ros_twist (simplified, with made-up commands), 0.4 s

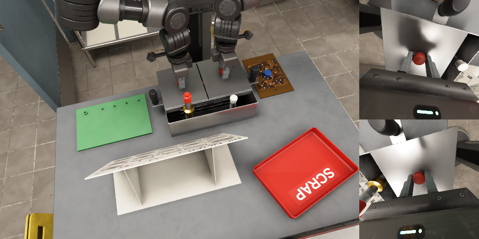R 401 -118 127, 0 0 -100, -100 -6 0, 29. L 392 42 127, 0 0 -100, 100 6 0, 33. Base. Camera 996 -152 865, -51 0 -86, 16 98 -9

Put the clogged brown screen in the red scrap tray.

right_twist: {linear: {x: 0.000, y: 0.000, z: 0.004}, angular: {x: 0.00, y: 0.00, z: 0.00}}
right_gripper: {position: 0.048}
left_twist: {linear: {x: 0.000, y: 0.000, z: 0.003}, angular: {x: 0.00, y: 0.00, z: 0.00}}
left_gripper: {position: 0.048}
cmd_vel: {linear: {x: 0.000, y: 0.000}, angular: {z: 0.000}}
